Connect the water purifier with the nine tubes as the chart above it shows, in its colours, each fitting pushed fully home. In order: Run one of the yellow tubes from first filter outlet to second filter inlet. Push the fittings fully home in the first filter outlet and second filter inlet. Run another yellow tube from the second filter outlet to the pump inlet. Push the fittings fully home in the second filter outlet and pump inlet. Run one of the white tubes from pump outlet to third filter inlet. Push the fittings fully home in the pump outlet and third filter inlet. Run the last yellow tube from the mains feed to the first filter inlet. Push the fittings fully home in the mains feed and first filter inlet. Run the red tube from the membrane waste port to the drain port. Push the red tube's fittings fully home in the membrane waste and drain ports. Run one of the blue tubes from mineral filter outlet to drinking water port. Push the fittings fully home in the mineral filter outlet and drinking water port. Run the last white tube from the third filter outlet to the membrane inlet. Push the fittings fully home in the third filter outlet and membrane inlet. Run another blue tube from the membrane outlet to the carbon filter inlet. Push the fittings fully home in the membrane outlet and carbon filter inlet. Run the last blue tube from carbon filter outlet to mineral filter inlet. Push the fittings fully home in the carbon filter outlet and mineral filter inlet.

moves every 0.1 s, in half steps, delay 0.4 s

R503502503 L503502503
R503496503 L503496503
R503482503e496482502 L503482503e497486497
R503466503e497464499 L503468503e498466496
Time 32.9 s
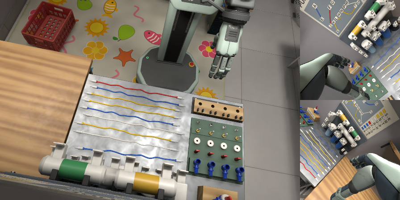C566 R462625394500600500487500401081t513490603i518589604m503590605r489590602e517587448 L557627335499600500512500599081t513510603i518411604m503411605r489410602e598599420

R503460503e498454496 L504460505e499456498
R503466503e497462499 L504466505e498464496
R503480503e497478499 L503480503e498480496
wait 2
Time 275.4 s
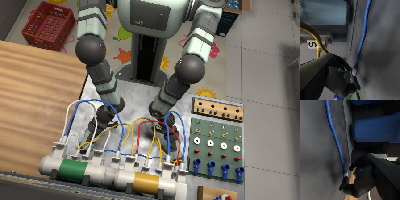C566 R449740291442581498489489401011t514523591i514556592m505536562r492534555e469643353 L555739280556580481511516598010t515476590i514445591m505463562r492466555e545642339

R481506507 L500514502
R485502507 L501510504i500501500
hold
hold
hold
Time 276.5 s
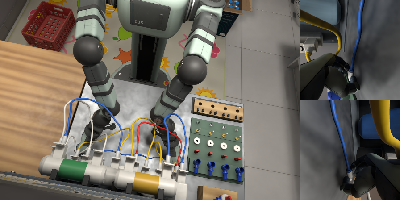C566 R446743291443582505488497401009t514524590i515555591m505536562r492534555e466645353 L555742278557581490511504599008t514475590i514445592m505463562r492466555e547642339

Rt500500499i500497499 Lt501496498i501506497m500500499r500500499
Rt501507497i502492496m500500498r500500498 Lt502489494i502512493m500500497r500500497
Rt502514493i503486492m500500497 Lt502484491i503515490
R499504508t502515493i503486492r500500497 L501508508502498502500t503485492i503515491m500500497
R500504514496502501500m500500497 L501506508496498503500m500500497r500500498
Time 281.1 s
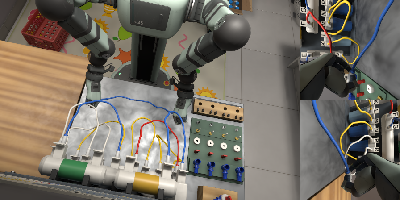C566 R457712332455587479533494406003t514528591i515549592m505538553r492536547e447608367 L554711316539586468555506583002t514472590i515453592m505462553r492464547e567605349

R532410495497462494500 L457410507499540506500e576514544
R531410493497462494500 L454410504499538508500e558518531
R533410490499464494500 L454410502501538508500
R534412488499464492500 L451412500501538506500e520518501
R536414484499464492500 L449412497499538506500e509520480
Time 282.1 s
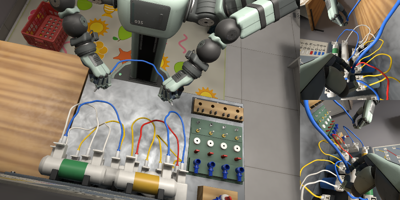C566 R473664326489588454582482446002t513528591i515549593m505538553r492536547e410601410 L530663317498588452594518528002t514472590i515453592m505462553r492464547e614598379

R522510413499472494500 L435510428501530506500
R512526413497480496500 L449528425499522504500
R503532435497490496500 L470532440
R497526460 L485528462
R498514486 L498514486500500502500
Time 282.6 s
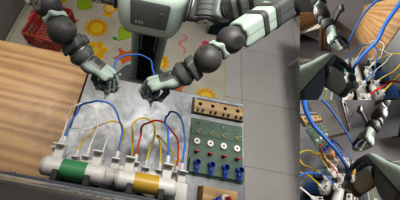C566 R482648311510587452594476475002t513528591i515549593m505538553r492536547e415601400 L512647307476587457597524494002t514472590i515453592m505462553r492464547e605598369

hold
hold
hold
L500502502
hold
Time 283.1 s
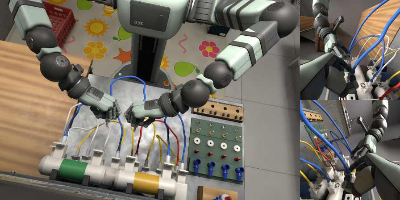C566 R483655295516587452595474484002t513528591i515549593m505538553r492536547e420605387 L504653292470587460595525484002t514472590i515453593m505462553r492464547e595603357

hold
hold
R501500504
hold
hold
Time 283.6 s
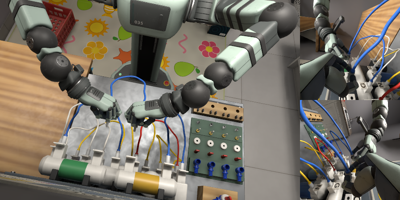C566 R483655295516586452595474484002t513528591i515549593m505538553r492536547e420605387 L504653292470587460595526484002t514472590i515453592m505462553r492464547e594603357

R501502504
R500504500 L502504500
R497508492500502500500 L500510490
R494514479498504500500 L500516478504498499500
R490520465496506501500 L498524466506498499500
R489524461498506500500 L499526460506498499500
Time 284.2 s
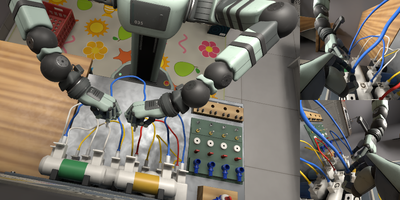C566 R483655295516586452595474484002t513528591i515549593m505538553r492536547e420605386 L504653292470587460595526484002t514472590i515453592m505462553r492464547e595603357

R490522463498506500500 L499524460
R493514471498506500500 L499516468502500500500
R494506479 L499510480
R498502486 L498502486
R499500492 L498500490
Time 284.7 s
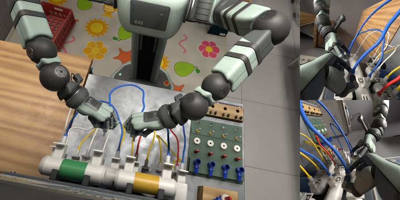C566 R481659287514586451595474481002t513528591i515549593m505538553r492536547e422608382 L503658284471588463596526486002t514472590i515453592m505462553r492464547e590607352

R499500496 L499500496
hold
hold
hold
hold
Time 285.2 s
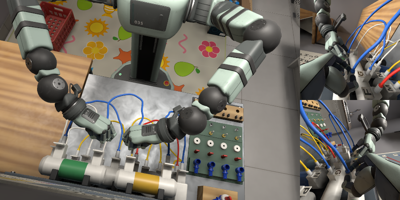C566 R480661281512586450594474479002t513528591i515549593m505538553r492536547e425610378 L503660277471588463596526486002t514472590i515453593m505462553r492464547e586610348

hold
R499500506
hold
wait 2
R501498504 L502502502
R500498502 L502502500
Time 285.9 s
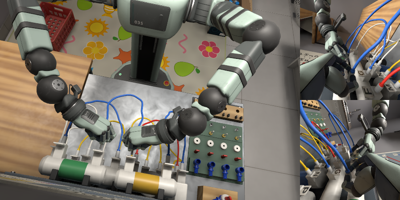C566 R480661280512585450594474479002t513528591i515549593m505538553r492536547e425610377 L503660277471588463596526486002t514472590i515453593m505462553r492464547e586610348

R500500500 L502502500
R500500498 L500500498
R500500498 L500500498
R500500498 L500500498
L502500500500498500500
hold
